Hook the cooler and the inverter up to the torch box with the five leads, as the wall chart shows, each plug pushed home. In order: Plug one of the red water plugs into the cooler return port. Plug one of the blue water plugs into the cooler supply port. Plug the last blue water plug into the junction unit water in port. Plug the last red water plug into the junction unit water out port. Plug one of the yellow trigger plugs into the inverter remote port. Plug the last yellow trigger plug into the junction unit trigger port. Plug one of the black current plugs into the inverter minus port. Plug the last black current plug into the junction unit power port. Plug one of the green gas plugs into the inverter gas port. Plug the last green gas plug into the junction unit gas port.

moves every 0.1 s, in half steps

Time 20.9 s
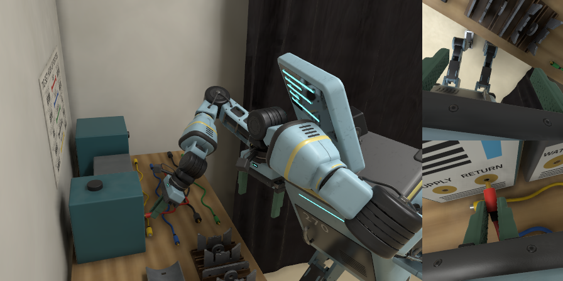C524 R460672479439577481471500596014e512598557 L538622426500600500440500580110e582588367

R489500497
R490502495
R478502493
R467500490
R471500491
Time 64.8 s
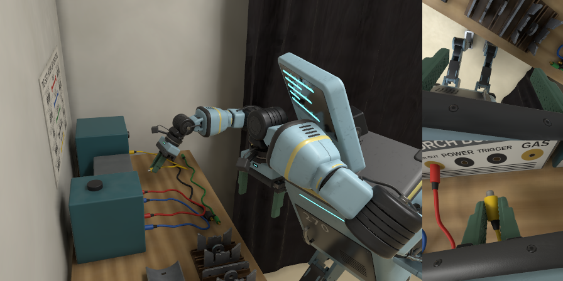C524 R449666542444579474460501591017e552624588 L538622426500600500440500580110e582588367

R448544496503534500500
R470542497501516501500
R482528498
R486510496
R492502497
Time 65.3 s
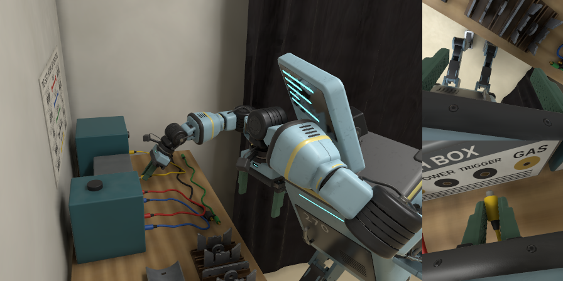C524 R442673541442579481470501595017e543624585 L538622426500600500441500580110e582589367

hold
hold
hold
R485498495498500510500
R469498490495500518500
R472500490496500514500
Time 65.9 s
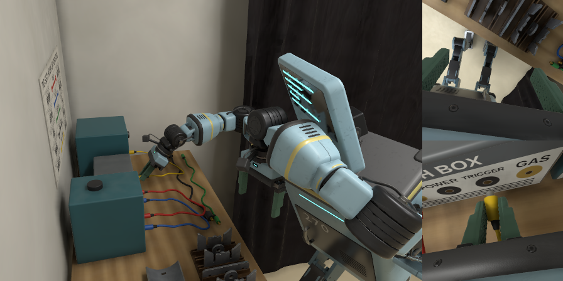C524 R439673540437575480470500595017e542624585 L538622426500600500441500580110e582589367

R482500495
R489500497
R489502497
R479502495
R471502491
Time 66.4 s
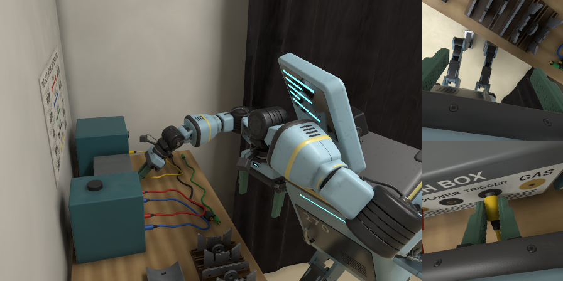C524 R436673539435574480470500595017e539625584 L539622427500600500441499580110e582589367

R472502493
R483502496
R494502500
R503502503
R506502503
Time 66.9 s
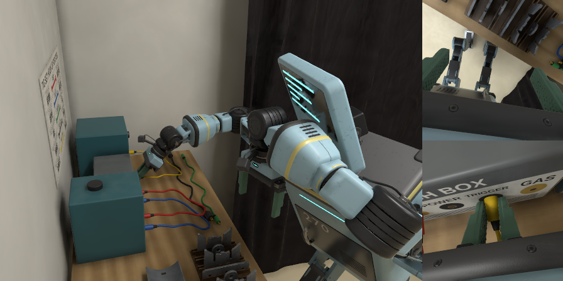C524 R435673538435573480470500595017e539625584 L538622426500600500440500580110e582589367

hold
hold
R500502500500500500512
R500498500
R508478503e508504503
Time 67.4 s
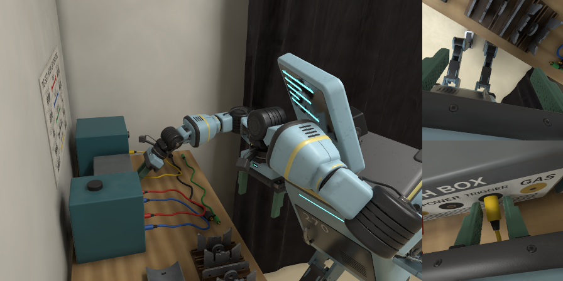C524 R435673538435573479470500595029e539625584 L538622426500600500440500580110e582589367

R518458511500504500506e521504508
R529440535499518499500
R537438559500534497508
R536458578502548496500
R529484589502554496508
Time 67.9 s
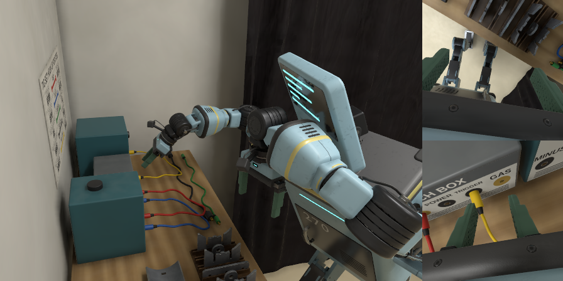C524 R442660550433574494492500600043e548623587 L538622426500600500441500580110e582588367

R526496595502558496500e527494506
R526498595502560496504
R528500591502560496500
R531502594500560497503
R531506591500560497500e503496500
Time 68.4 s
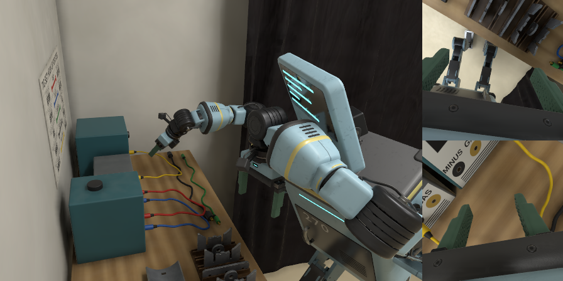C524 R450660575442576529545500589058e553620588 L538622426500600500440500580110e582588367

R531510591500560497500e497500500
R532514589500560497500e493498498
R534516588500560497500e493496498
R534516585500558497500e483500496
R531514579499554499500
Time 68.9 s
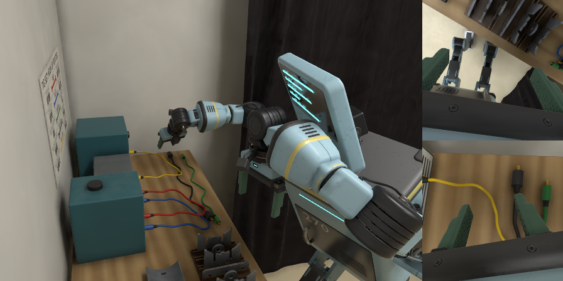C524 R459663599467578553585500552058e552620587 L538622426500600500440500580110e582588367

R524512562499542499500
R516508542499530499500
R509504519
R503500506500504500500
hold
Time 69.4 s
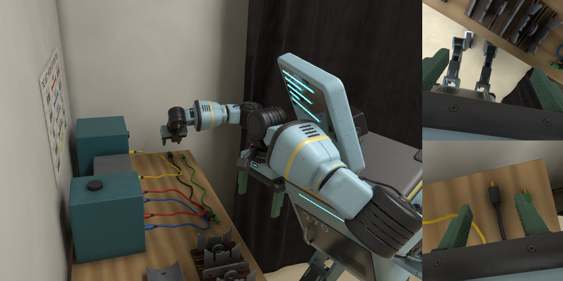C524 R463665609481579558595500531058e550620587 L538622426500600500440500580110e582588367

hold
R495516507500500500494
R493534517500500500480
R490552528
R490566533e487512498
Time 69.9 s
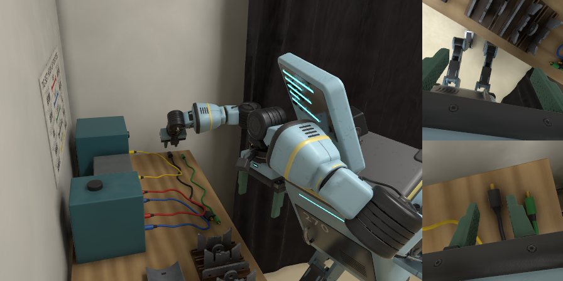C524 R461672612481579558595500531038e548620586 L538622426500600500441500580110e582588367

R490568528e485516498
R493560517e487514498
R498544507
R501530501
R500516500
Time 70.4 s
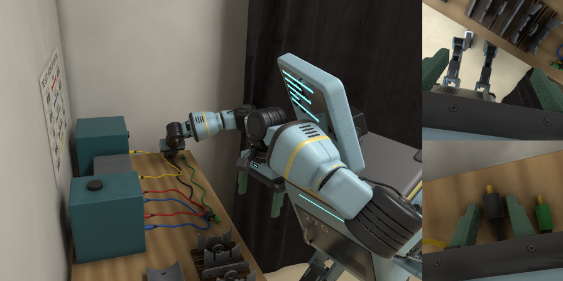C524 R460686617481579558595500531038e545623586 L538622426500600500440500580110e582589367

hold
R500506500501500499462
hold
hold
hold
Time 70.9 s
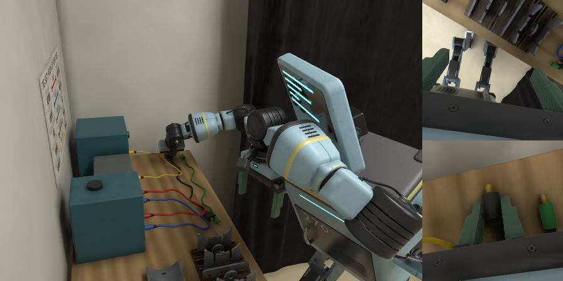C524 R459686616480578559595501531023e545623586 L538622426500600500440500580110e582589367

hold
hold
hold
hold
R503480503
R503450503
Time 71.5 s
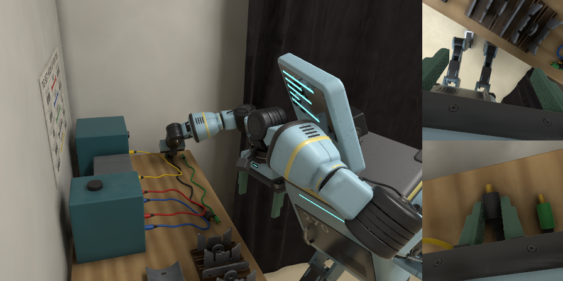C524 R460685616481578559595500531022e545623586 L538622426500600500441500580110e582589367

R501410504e514490504
R504384504504502502500e514490504
R507372510508506503500e508484500
R506368513510506502500e503480497
R502368509510498502500e500482497
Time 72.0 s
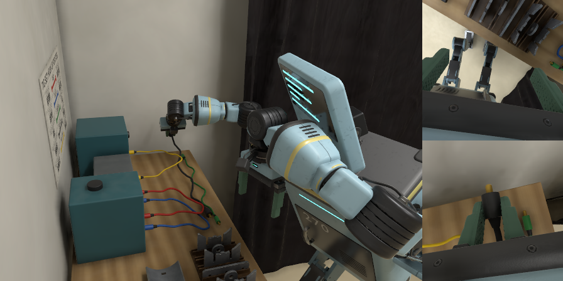C524 R461655619482576563596500528022e548619586 L538622426500600500440500580110e582589367

R493380498508486503500e500482497
R478428482506464503500e513492502
R466478466500448500500
R460510455497440500500
R459524451496438498500
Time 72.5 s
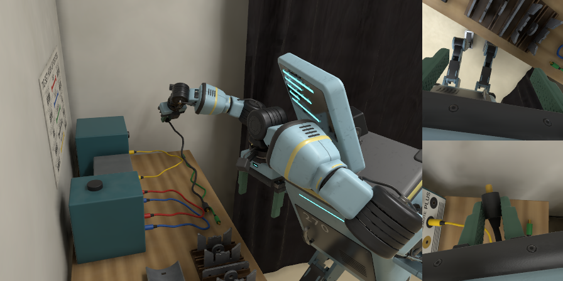C524 R455639613460573555581499559022e552618587 L538622426500600500441500580110e582588367

R462530448494438497500
R463530447493436495500e510522505
R463528444494436497500e501526504
R465526443496438496500e493522501
R466524442497438494500
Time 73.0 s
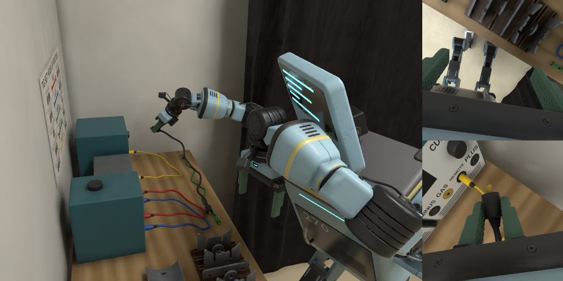C524 R445647599440577523536500593022e553622588 L538622427500600500441500580110e582588367

R466528439497438494500
R470542430497438497500
R474560424497440497500
R478578422499446499500e478526496
R481588425499458499500e473526494
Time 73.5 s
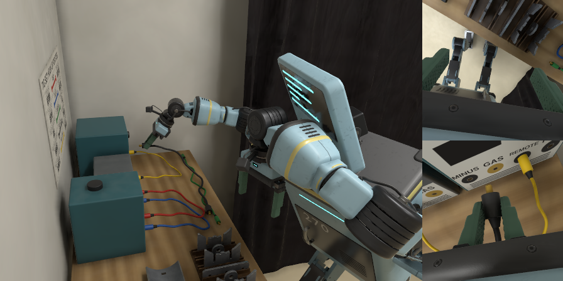C524 R437660580440579489482500598022e547627587 L538622426500600500441500580110e582588367

R484578450500474500500
R486560475500488500500
R486530494
R486510496
R492500497
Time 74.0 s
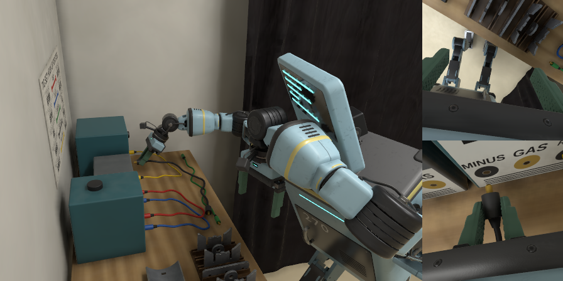C524 R433673572441579481470500595022e542630585 L538622426500600500440500580110e582588367

hold
hold
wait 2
R500500500
R494500500
R485502498500500503500
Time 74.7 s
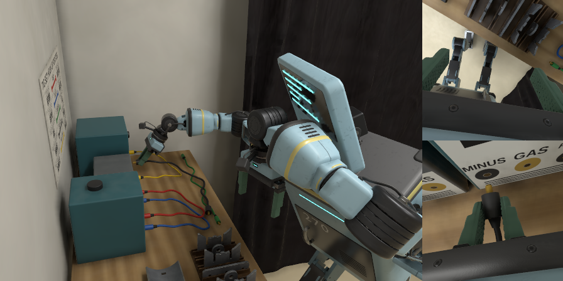C524 R432673572441579481470500595022e541630585 L538622426500600500441500580110e582589367

R479502495498500504500
R482502495
R488500495
R492502497
R485502495
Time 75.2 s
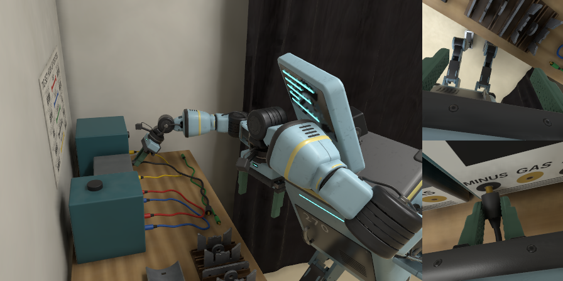C524 R428674571440578481470500595022e538630584 L538622426500600500441500580110e582589367

R471502491
R467500490
hold
R482500495
R500502500
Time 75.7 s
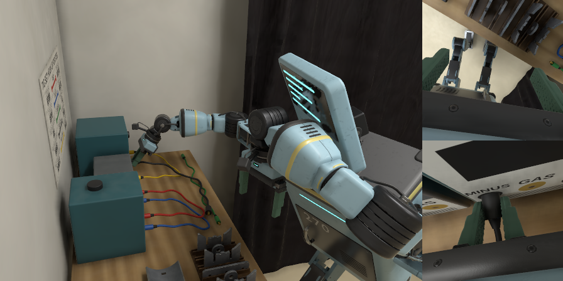C524 R426673570441579481470501595023e535630582 L539622427500600500441499580110e582589367

R506502503
hold
hold
hold
R501502499500500500512
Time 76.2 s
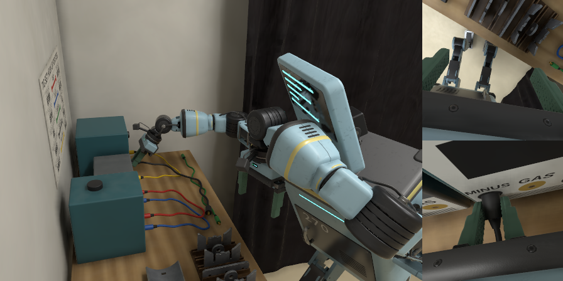C524 R426674570440577481470500595023e536630583 L538622426500600500440500580110e582589367

R500498500
R507480502
R520460501500496500508e518506508
R546442488501488499500
R569438472500478500515
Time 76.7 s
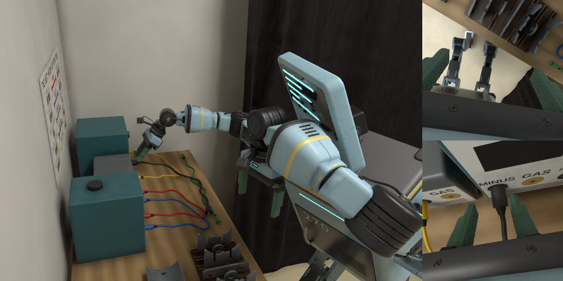C524 R433664569441578478465500593049e540630585 L538622427500600500441500580110e582588367

R589456449500464500500
R598478430499454499514e560508516
R603492420500450497500e557514513
R606496420500448497509e552516510
R608498419499448499500e553514508
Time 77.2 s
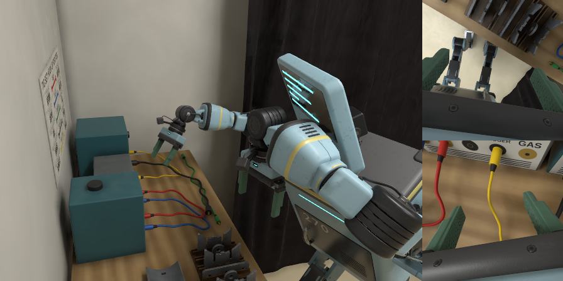C524 R459660550455578457430499571080e556632589 L538622426500600500441500580110e582589367

R609504421499448499505e545516505
R607506422497448497500e541516504
R607510422497448497500e537514502
R607514422500448497500e527514500
R609514423499448499500e523512498
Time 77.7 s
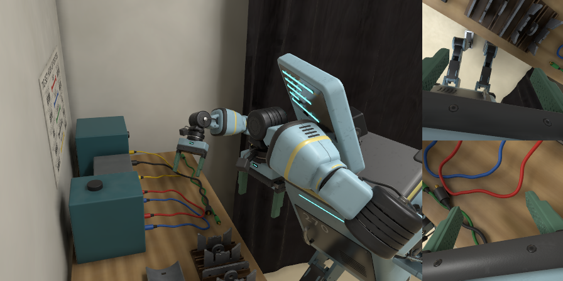C524 R487662529480579442405499532085e567636590 L538622426500600500440500580110e582589367

R604516427499450499500e521512500
R598516433499452499500e517514501
R578512449499462499500
R553508466500476497500
R526504482500488497500
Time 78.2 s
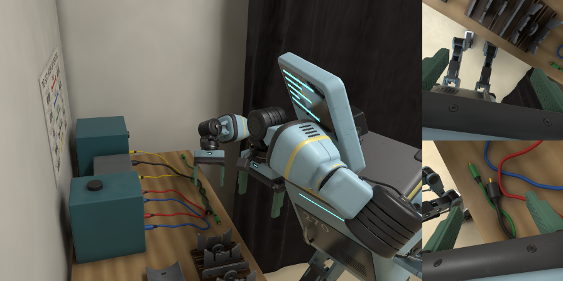C524 R507666516500579439400500500085e571638590 L538622426500600500441500580110e582588367

R510502493499494499500
hold
hold
R500510482500500500481
R501522462500500500460
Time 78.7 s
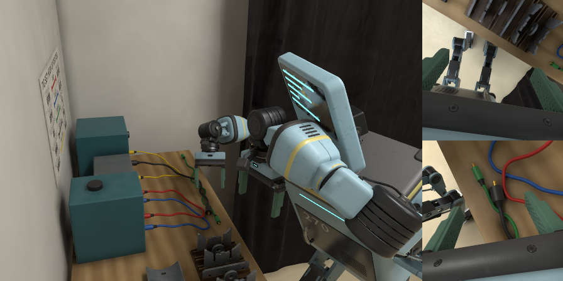C524 R508667513501579439400500499075e570638590 L538622427500600500440500580110e582588367

R501530448500500500460
R502532442500500500460e462498499
R503534438500500500460e456498499
R502536439500500500461e452496495 Le501500499
R502546452e460494498
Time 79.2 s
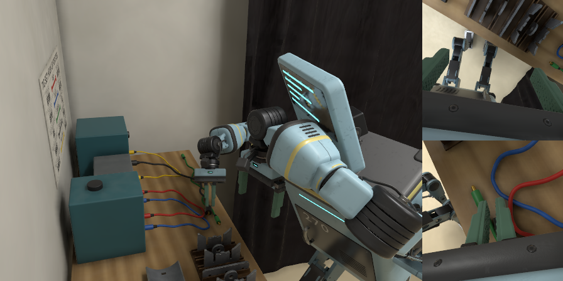C524 R508676497501579439400500498003e559637589 L538622426500600500440500580110e582588367

R502554466e468494497
R501546483e480494496
R499534493500502500531e493498501
R494520500
R489506499499500501534
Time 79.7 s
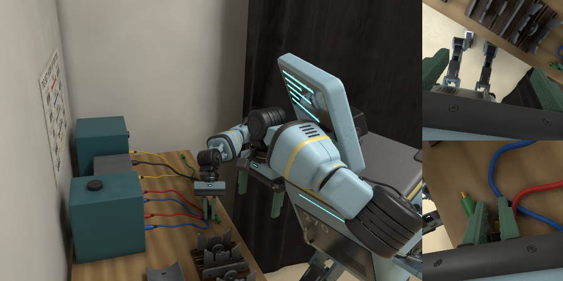C524 R508686493501579438400501499023e554636588 L538622426500600500440500580110e582588367

hold
R493500501501500501500
R496500501
R497502503
R498500515
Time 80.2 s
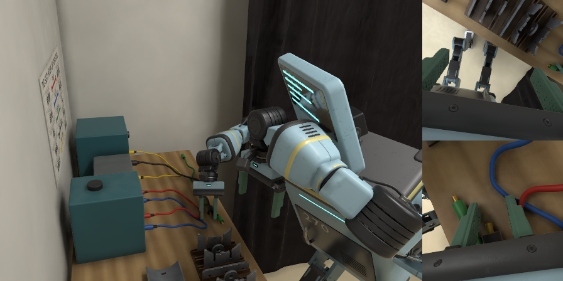C524 R507686494501579439400500498035e553636588 L538622426500600500440500580110e582588367

R497500532
R498500540
R499500541
R498500540
R500502535
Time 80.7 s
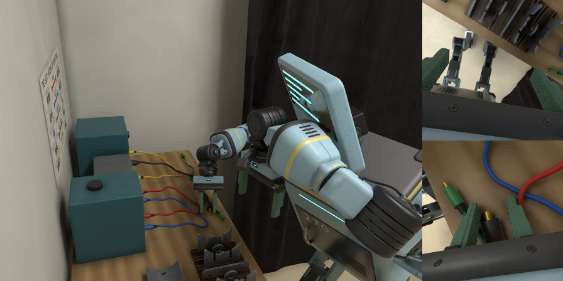C524 R507686504501579439400500499036e562636589 L538622426500600500441500580110e582588367

R500502521
R500500508
hold
R500500500499500499464
Re499508499
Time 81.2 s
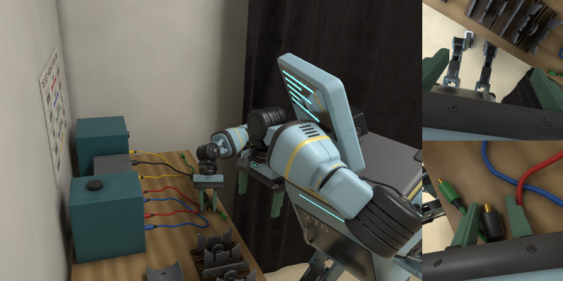C524 R507686506501579438400501499028e565636590 L538622426500600500441500580110e582588367

R500500500500500500500
hold
hold
hold
R500500500500500500510
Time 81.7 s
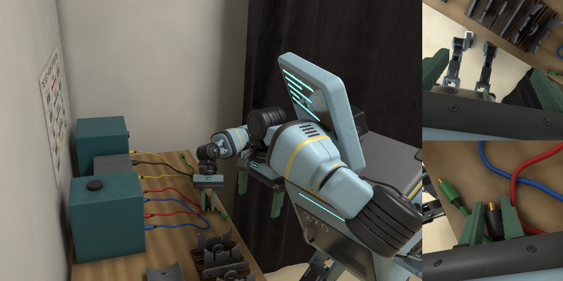C524 R507686506501579439400500499023e565637590 L538622426500600500441500580110e582588367

R500500500500500500508
hold
hold
R499500501
R499500511
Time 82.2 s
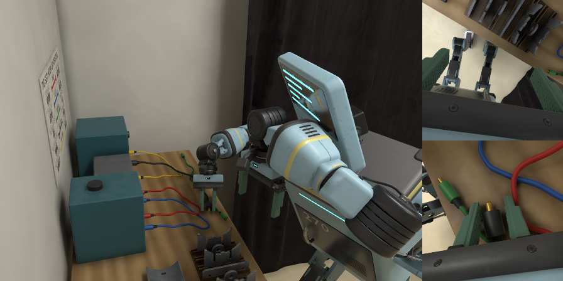C524 R507686506501579439400500499031e565637590 L538622426500600500440500580110e582588367

R500498521
R500498527
R500500527
R499500517
hold
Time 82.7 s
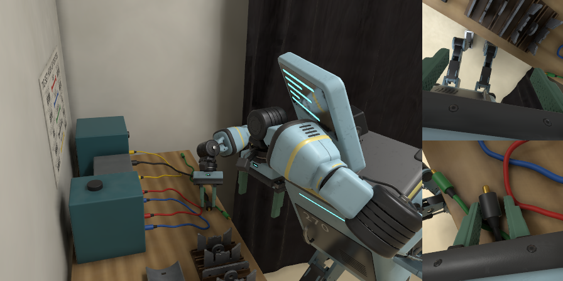C524 R507686512501579439400500499031e569637590 L538622426500600500440500580110e582588367

hold
R500500500500500500469
hold
hold
hold
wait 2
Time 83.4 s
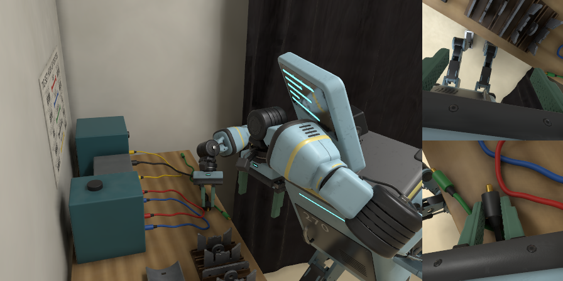C524 R507686512501579439400500499023e569637590 L538622426500600500440500580110e582588367

R500486500
R500470500
R499454499e500500500
R499446499e497502500 Le500502500
R500450500e496502498
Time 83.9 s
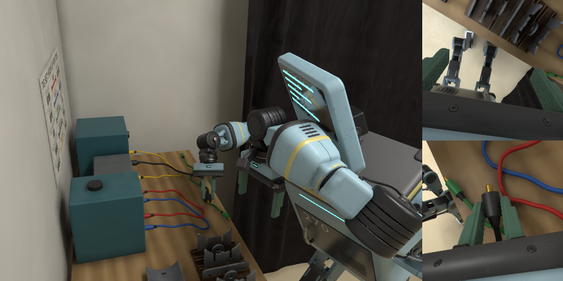C524 R506676512501579439400500499023e569636590 L538622426500600500440500580110e582588367

R500464500
R500482500
hold
R500500500
hold
R499496501
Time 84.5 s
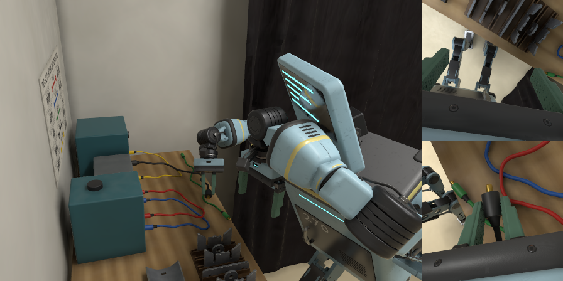C524 R507672512501579438400500499023e569636590 L538622426500600500441500580110e582589367

R496478501501502501500
R487460501501508501500
R460460509500526500500
R433468518500542500500e487492501
R415480523500552500500e480490499
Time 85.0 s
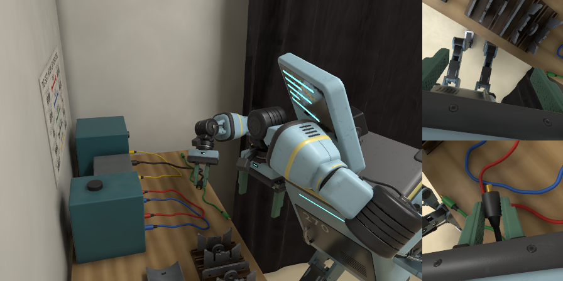C524 R496663514487579440402500521023e567634590 L538622426500600500441500580110e582588367

R411488524501556501500e480480499
R411496527503560500500e477480499
R411498527503560500500
R411504529501558501500
R411510529503558503500
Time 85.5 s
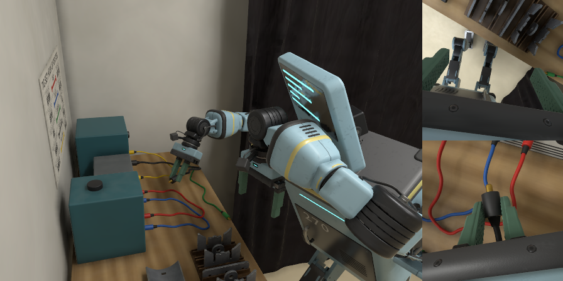C524 R472663522459579455427501568023e560629589 L538622426500600500441500580110e582588367

R414514530503558503500e459484494
R415520531501558501500e451492490
R416526530501556501500e441496486
R422532527503550500500
R444538516501534501500
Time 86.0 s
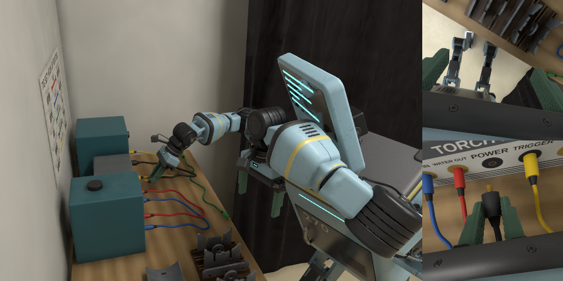C524 R451669529443579479466500594023e546626586 L538622426500600500440500580110e582588367

R469540504501516501500
R483526499
R486510496
hold
hold
